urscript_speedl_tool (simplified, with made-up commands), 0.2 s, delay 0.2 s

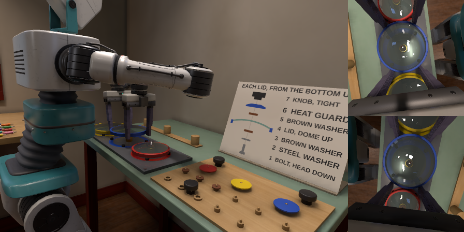R -134 254 867, 0 100 0, 78 0 63, 86. L -236 258 992, 9 99 -12, -77 0 -64, 86. Base. Camera 308, 1 19 98, 100 -4 0

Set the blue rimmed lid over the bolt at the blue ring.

right: speedl(in_tool([-0.002, 0.000, 0.036, -0.01, 0.11, 0.00]), a=5)
right: rq_move(85)
left: speedl(in_tool([-0.002, 0.000, 0.020, -0.01, -0.10, 0.00]), a=5)
left: rq_move(85)
set_base([0.000, 0.000, 0.00])
